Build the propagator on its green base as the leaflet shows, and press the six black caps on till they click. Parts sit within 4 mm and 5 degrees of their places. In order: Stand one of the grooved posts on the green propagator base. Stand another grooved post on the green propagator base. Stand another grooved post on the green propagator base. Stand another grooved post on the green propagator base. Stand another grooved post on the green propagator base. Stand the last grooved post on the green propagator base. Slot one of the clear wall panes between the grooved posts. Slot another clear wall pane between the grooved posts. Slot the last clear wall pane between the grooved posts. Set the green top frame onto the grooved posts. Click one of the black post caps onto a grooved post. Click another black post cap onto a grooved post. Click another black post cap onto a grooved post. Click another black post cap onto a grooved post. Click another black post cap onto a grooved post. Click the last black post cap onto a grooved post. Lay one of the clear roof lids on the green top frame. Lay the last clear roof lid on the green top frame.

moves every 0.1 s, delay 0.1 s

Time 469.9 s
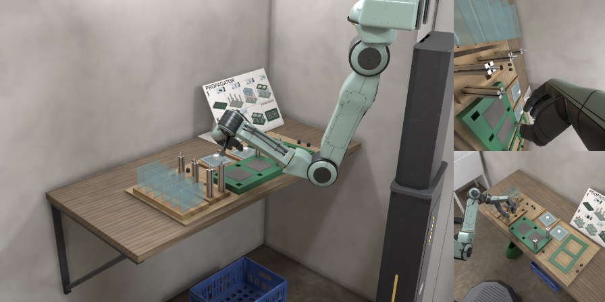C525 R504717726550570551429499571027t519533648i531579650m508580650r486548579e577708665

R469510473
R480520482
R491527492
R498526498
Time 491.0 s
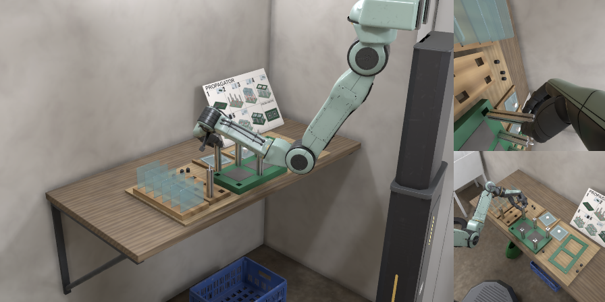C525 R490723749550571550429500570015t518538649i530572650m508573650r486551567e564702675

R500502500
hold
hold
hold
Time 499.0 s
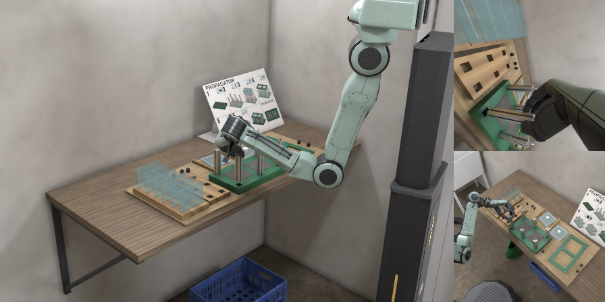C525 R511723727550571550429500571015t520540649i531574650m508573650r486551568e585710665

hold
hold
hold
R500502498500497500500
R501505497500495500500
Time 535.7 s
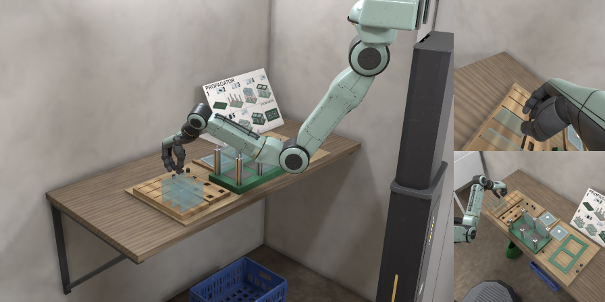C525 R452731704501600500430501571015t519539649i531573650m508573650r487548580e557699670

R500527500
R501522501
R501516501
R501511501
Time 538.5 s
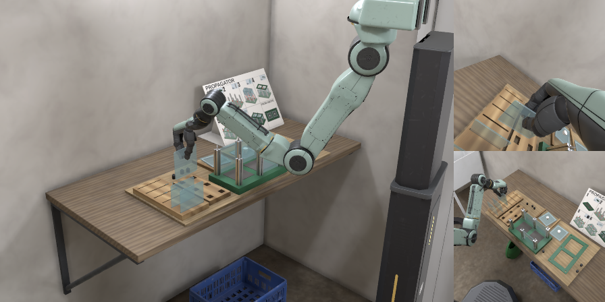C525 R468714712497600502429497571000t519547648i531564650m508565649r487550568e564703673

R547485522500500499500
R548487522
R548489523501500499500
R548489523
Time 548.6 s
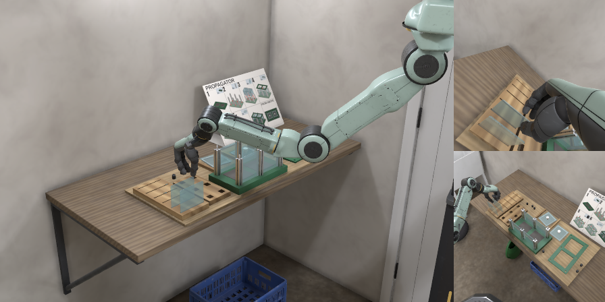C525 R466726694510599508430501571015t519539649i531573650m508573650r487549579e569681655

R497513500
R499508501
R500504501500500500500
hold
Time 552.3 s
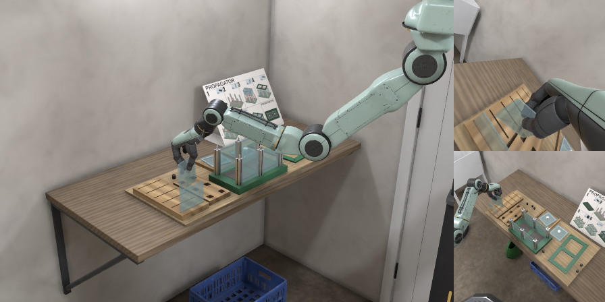C525 R467721701504599511409499541000t520547648i531564650m508564650r487550569e574684662

R518483519499482501500
R519485520500481500500t501513496r500501499
R520488521500481500500
R520489522499482500500
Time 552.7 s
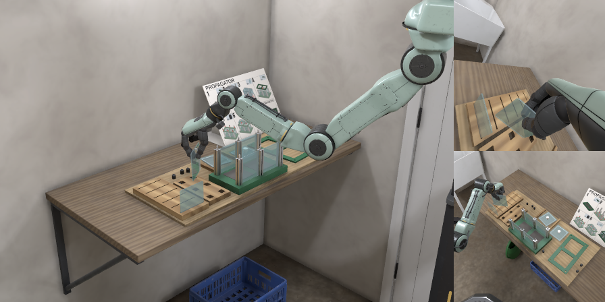C525 R475714709499599512401498514000t520547648i531564650m508564650r487551567e579686669

R520489522499482500500
R520488522499481501500
R520489522499481500500
R520489522499482500500
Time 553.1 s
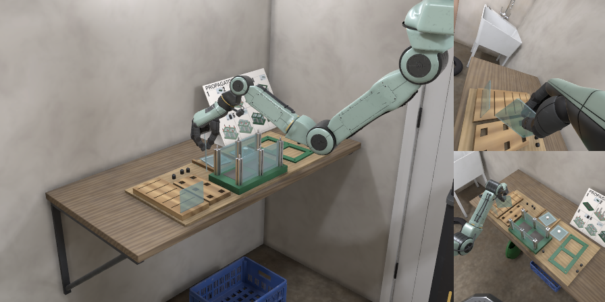C525 R482710718495599511401497489000t520547648i531564650m508564650r487551567e582685676

R520490522499482500500
R520489522500482500500
R520489522500482500500
R519489521499482500500
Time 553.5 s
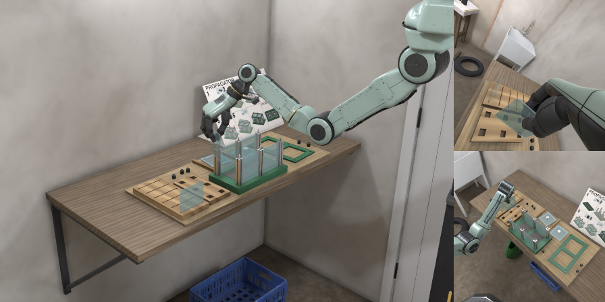C525 R492704728491599510409496458000t520547648i531564650m508564650r487551567e584680689

R518491520499483500500
R517493519499484500500
R515498516499486500500
R512503513500489500500
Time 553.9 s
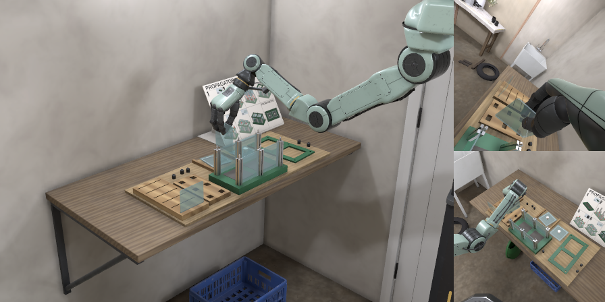C525 R499702736489599506422495437000t520547648i531564650m508564650r487551567e584672698

R508507508500491500500
R504509504500493500500
R501508501500496500500
R500505500
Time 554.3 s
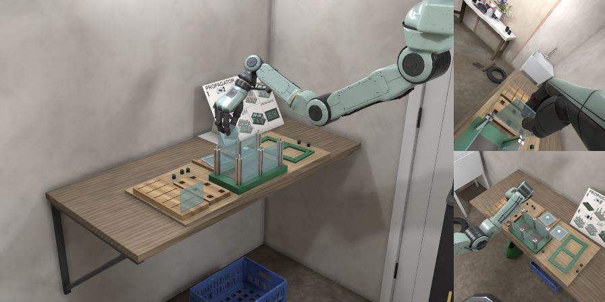C525 R502705739488599505429495429000t520547648i531564650m508564650r487551567e584670701

R500503500
hold
R500500500500499499500
R500500500
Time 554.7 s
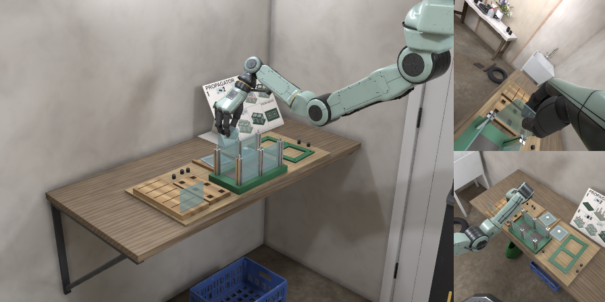C525 R502706739488599505430495429000t520547648i531564650m508564650r487551567e584670701

R499500500500500500500
hold
hold
hold
hold
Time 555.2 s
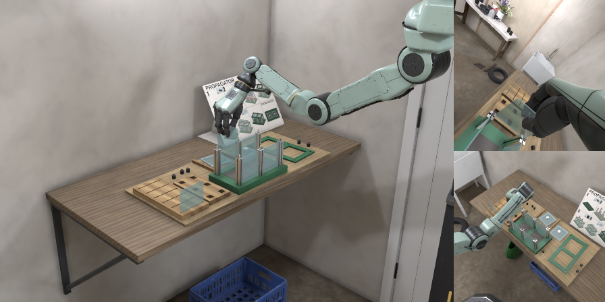C525 R501706739488599505430495429000t520547648i531564650m508564650r487551567e584669701

R501501499501500501500
R501502499501501502500
R501503499
R501505500
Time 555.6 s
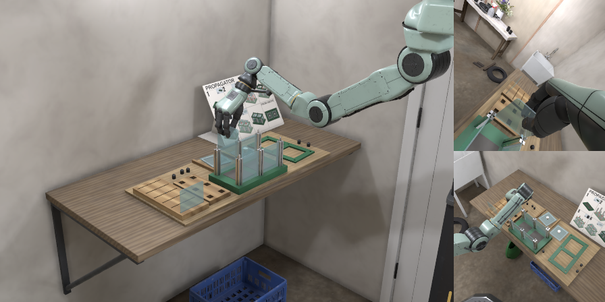C525 R502707738487599506429494430000t520547648i531564650m508564650r487551567e585671700

R500507500
R500508500t502513495
R499506500
R500504500
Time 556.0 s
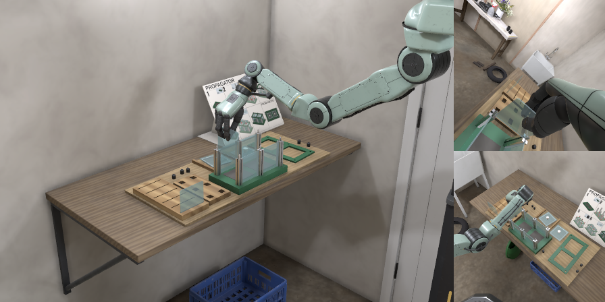C525 R501710739487599506429494430000t520547648i531564650m508564650r487551567e585672700

hold
hold
hold
R500504500
R500510500
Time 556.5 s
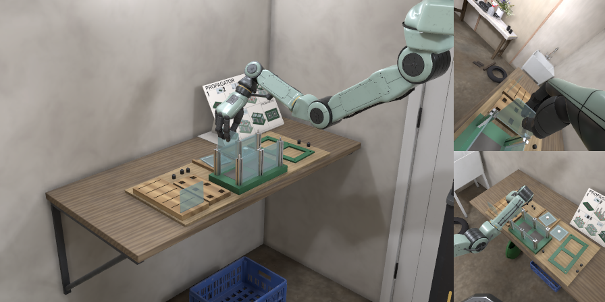C525 R502711739486599506429494430000t520547648i531564650m508564650r487551567e586672700

R500516500
R500520500
R500524499
R500526500
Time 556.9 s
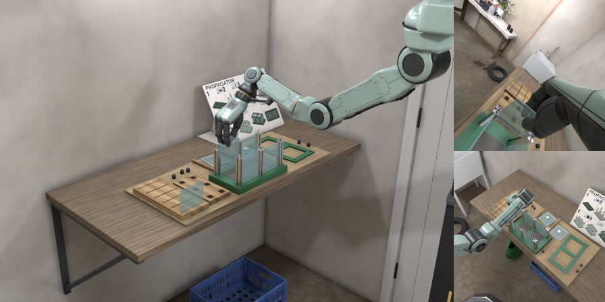C525 R502719739487599506429494430000t520547648i531564650m508564650r487551567e586674699

R500527500
R501526500
R501523500
R500519500
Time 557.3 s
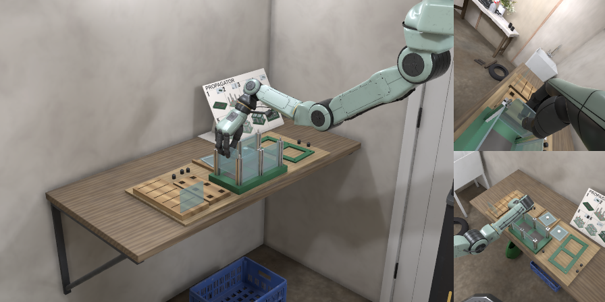C525 R502730738487599505429494430000t520547648i531564650m508564650r487551567e587674699

R500514500
R500510499t502510497i498495498m499495497
R500506500t501503499i499498499m500498499
R500503500t500499500i501500500m500501500
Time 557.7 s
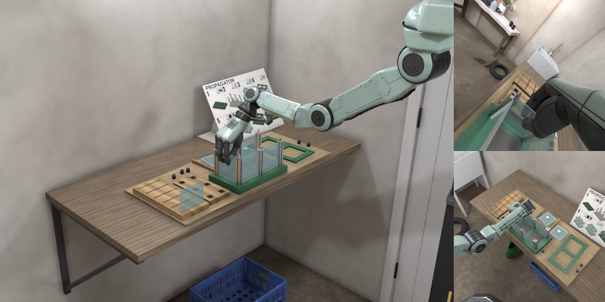C525 R502736738487599506429494429000t520547648i531564650m508564649r487551567e586674699

Ri501501500
Ri500501500m500501500
Rt500499500i500501500m500501500
Rt500497500i500503500m500503500
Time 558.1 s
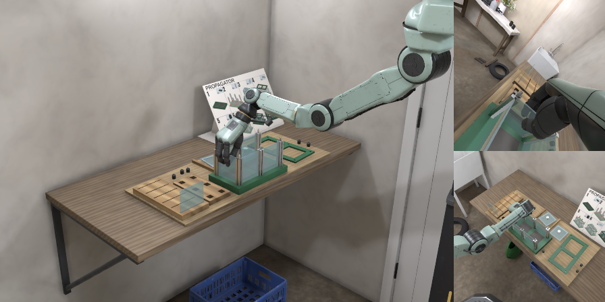C525 R502737739487599506429494430001t520545648i531566650m508566650r487551567e586674699

Rt500493500i500507500m500507500r500499503
Rr500499506
Rt500497500r500499506
R500499500r500499507
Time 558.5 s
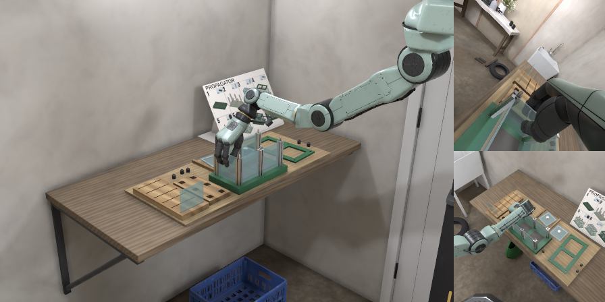C525 R502737738487599506429494430014t520539648i531572650m508573650r487550572e586674699

R500493500r500499506
R500486500i499500500r500499505
R500478500
R500472499500501500500
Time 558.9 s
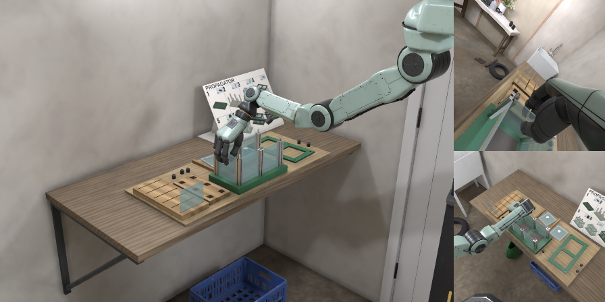C525 R502732739487599506429494430015t520539648i531573650m508573650r487549579e587675698

R497471496499507500500
R494476491498513499500
R491485484498516499500
R487493479498518500500
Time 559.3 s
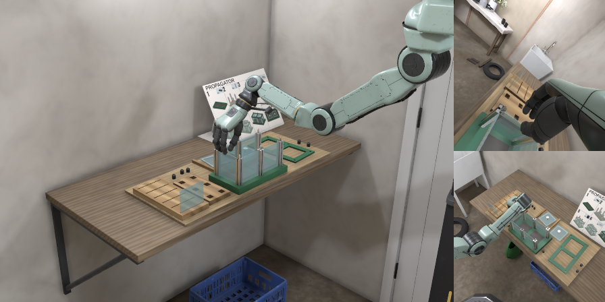C525 R500722737488599506422494437015t520539648i530573650m508573650r487549580e588678696

R486500476498518499500
R485502476498518499500
R485503476498518500500
R486503476499518500500
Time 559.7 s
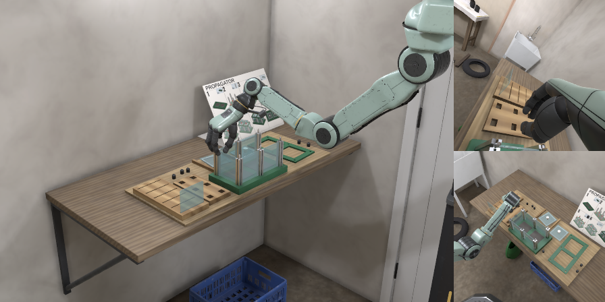C525 R494721726491599506407494465015t520539648i530573650m508573650r487549580e590688683

R486503477499518499500
R485503477498519499500
R485503476498519500500
R486503476499518500500
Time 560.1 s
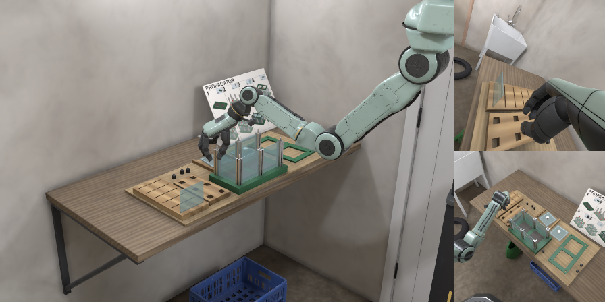C525 R488722717494600506401494489015t520539648i530573650m508573650r487549580e589691676

R486503477499518499500
R485502477499518499500
R486503476498518499500
R486504477498518500500
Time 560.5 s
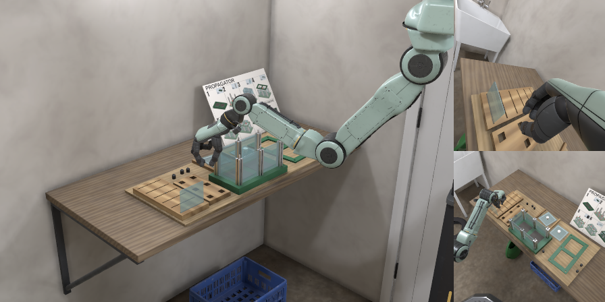C525 R481723705497600504402496521015t520539648i530573650m508573650r487549580e587694665

R485503477499518500500
R486503476499518499500
R486504476499518499500
R486507478499518499500
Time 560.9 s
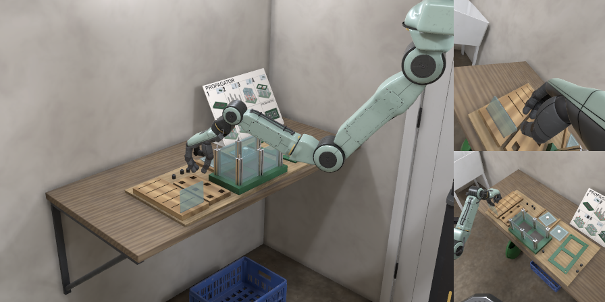C525 R475725695499600502412498547015t520539648i530573650m508573650r487549580e583692658

R488511482499517500500
R492516487499515500500
R496521493499511500500
R498524497499507500500
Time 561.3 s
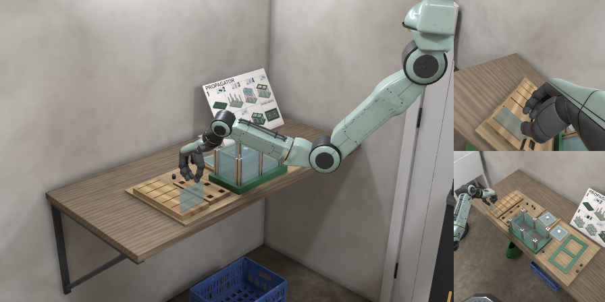C525 R470731687500600501426499568015t520539648i530573650m508573650r487549580e579690653

R500524500
R500520500
R501515500
R501510500
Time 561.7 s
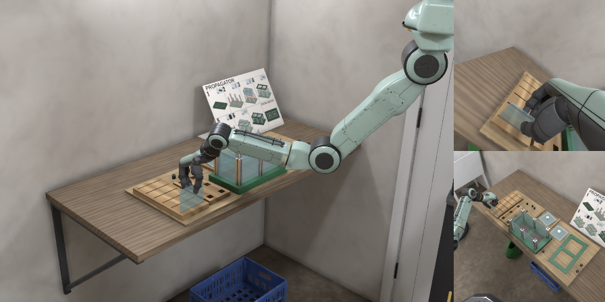C525 R470741687500600500429500571015t520539648i530573650m508573650r487549580e579691653

R500505500
hold
hold
hold
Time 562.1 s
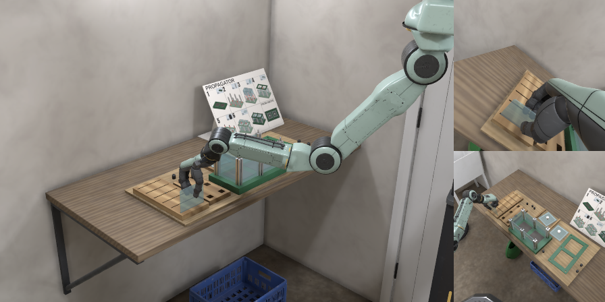C525 R470743687500600500429500570015t520539648i530573650m508573650r487549580e579691653

R500501499t500502500i500497500m500497500
R499501498t500503500i500496500m500495500
R499501499t500503501i500496500
Rt500503501i500495500m500495500
Rt500504500i500495500m500495500
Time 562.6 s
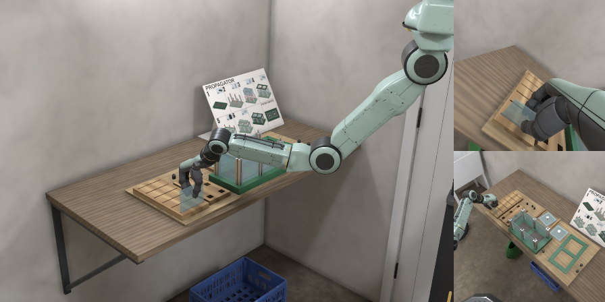C525 R470743687500600500429500570007t520542649i530568650m508568650r487549580e579691652

Rt500505500i500495500m500495500
Rt500505500i500496500m500496500
Rt500503499i500499499m500499499
R500499500t500508497i499497498m500497498r500500498
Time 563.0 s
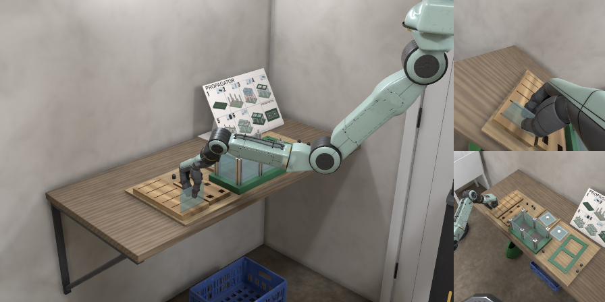C525 R470743687500600500429500570000t520545649i531564650m508564650r487549580e579691652

R500494500t501514494i499494497m499494496r500500496
R500487500500501500500t501514495i498493498m499493497
R500477500500502500500t501514495m499492496r500500497
R501468500500504500500r500500497
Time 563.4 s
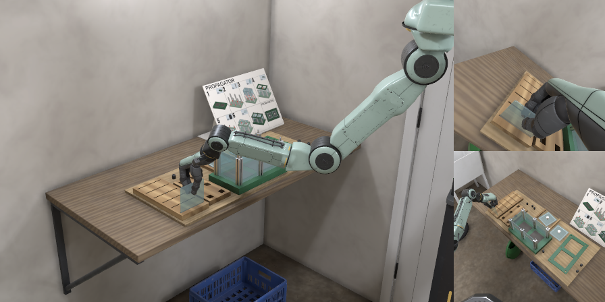C525 R470737687500600500430500572000t520546648i530564650m508564649r487549575e579690652

R503460504500509500500i499493497r500500497
R507455508500514499500m500494497r500500497
R512453516501516499500r500501497
R517456523501517499500
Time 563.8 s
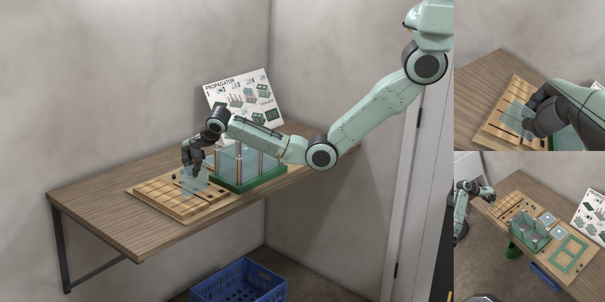C525 R473718690499600501444499583000t520546648i531563650m509564649r487549571e575687653

R524463530500517499500m499493497r500501497
R527468534500517499500
R530475538501517499500
R531481540501517499500r499502498
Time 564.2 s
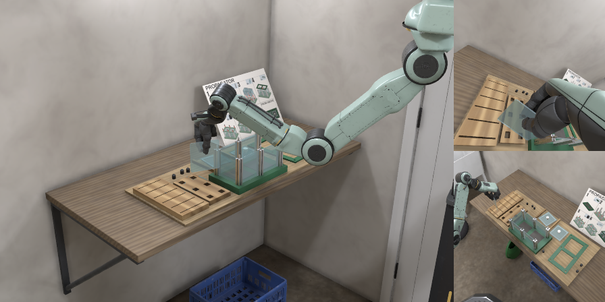C525 R484704705499600501467498595000t520546648i531563650m508564650r487550569e574685658

R533487542501518499500
R534490543501518499500
R534493544501517499500
R534496544500517499500
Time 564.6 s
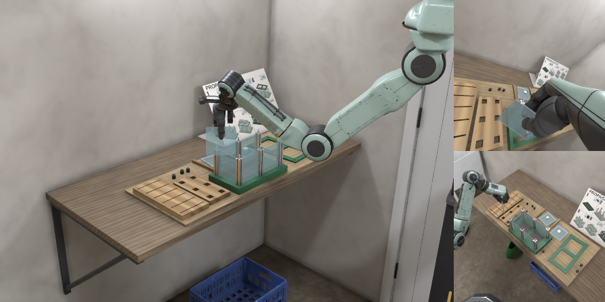C525 R497699721500600502490498599000t520546648i531563650m508564650r486552567e575685663

R534497543500517499500
R534497543501517499500
R534497543502517499500
R534497542501517499500
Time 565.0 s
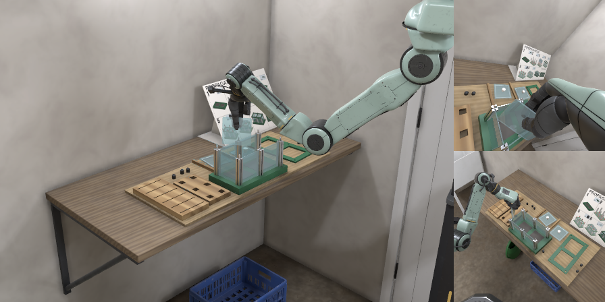C525 R514698742501600503519497598000t520546648i531563650m508564650r486552567e578683674

R533497543501517499500
R533497543501517499500
R533497542501517500500
R533497542501516500500
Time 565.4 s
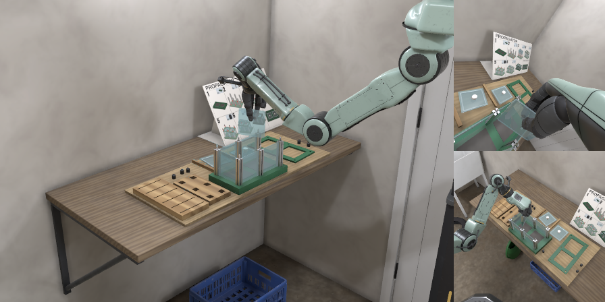C525 R529697761502600503544497590000t520546648i531563650m508564650r486552567e580679685

R531498539501515500500
R529501535501515499500
R523508529501513499500
R518514523501510500500
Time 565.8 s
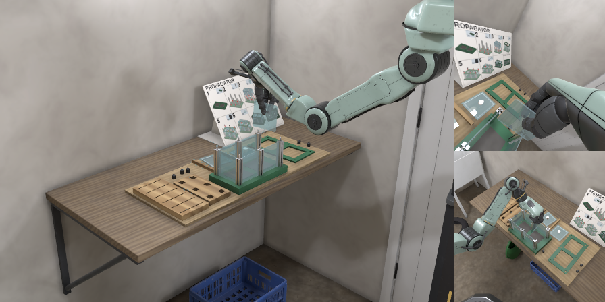C525 R541698777503600503563496578000t520546648i531563650m508564650r486552567e582674695

R511517514501508500500t502514495m499493496
R505517506501507500500
R502513502501504500500
R501507500
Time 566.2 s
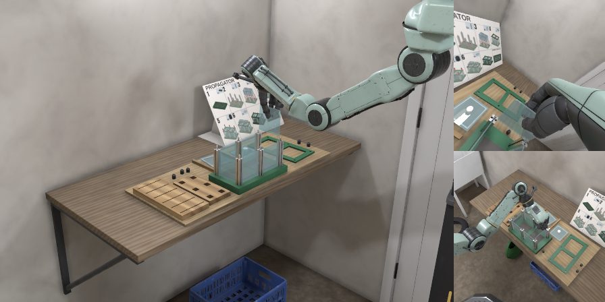C525 R544705781504600503570495571000t520546648i531564650m508563649r486552567e583673697

R500504499
hold
R500501500
hold
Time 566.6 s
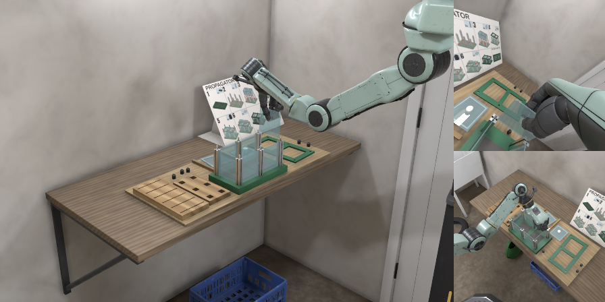C525 R544706781503600503570495571000t520546648i531564650m508563649r486552567e584673697

hold
hold
R500501500502500499500
R499502500503500499500
R499503499502499499500
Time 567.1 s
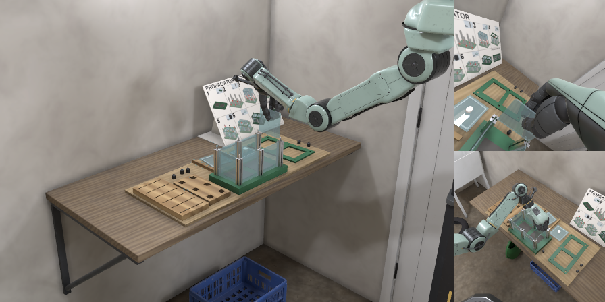C525 R545706781504600505570494571000t520547648i531564650m508563649r486552567e584674696

R499504500
R500507500
R500508500
R500506500
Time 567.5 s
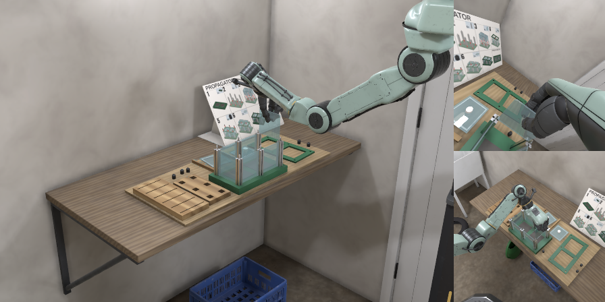C525 R544709781505600506569492572000t520547648i531564650m508563649r486552567e584675695

R500503500
hold
hold
R500500500
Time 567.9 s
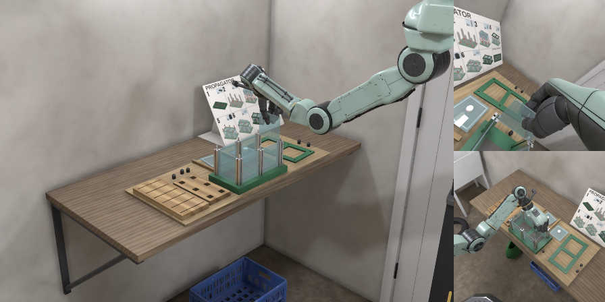C525 R544710781505600506569492572000t520547648i531564650m508563649r486552567e584675695

hold
R500501500
R500504500
R500509499
R500516499
R500521500
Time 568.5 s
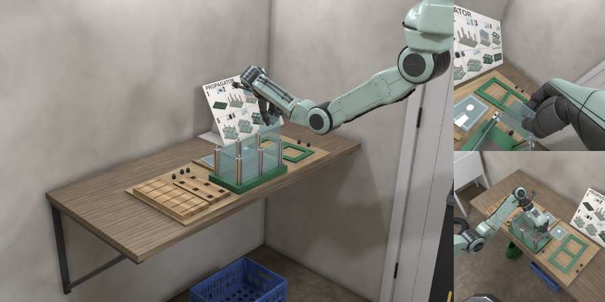C525 R544712781505600506569492572000t520547648i531564650m508563649r486552567e584676695

R500524500
R501526500
R500526500
R500525500
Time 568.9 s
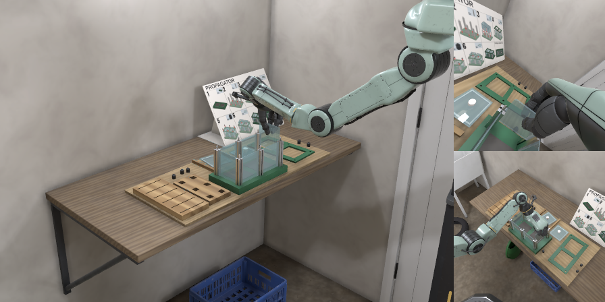C525 R544725781505600506569492572000t520547648i531564650m508563649r486552567e586677694

R500522500
R500519500
R500514500
R500511499t502510497i499495498m500495498
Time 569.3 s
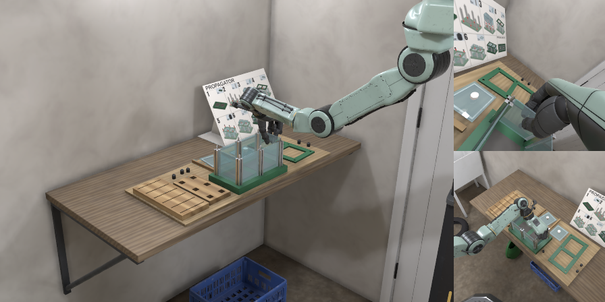C525 R544734781505600506569492571000t520547648i531564650m508563649r486552567e586678693

R500506499t501503499i500498499m500498499
R500502500t500499500i500501500m500501500
hold
R500501500i500501500m500501500
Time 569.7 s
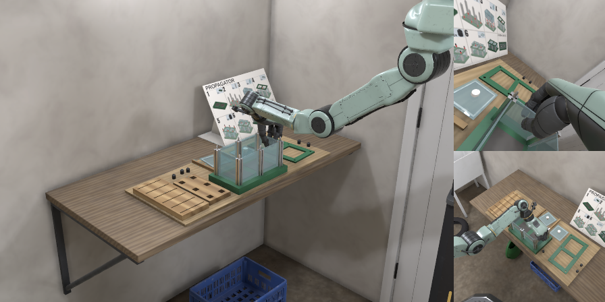C525 R544736781505600506569492572001t520545648i531565650m508565650r486552567e586678693

Rt500499500i500501500m500501500
Rt500497500i500503500m500503500
Rt500493500i500507500m500508500r500498504
Rt500495500r500499506
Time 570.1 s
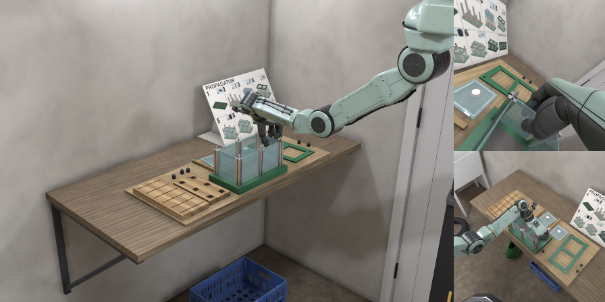C525 R544737781505600506569492572008t520541648i531569650m508569650r486551568e586678693

Rr501499506
Rr501499506
R500497500i500501500r500499505
R500492500r500498505
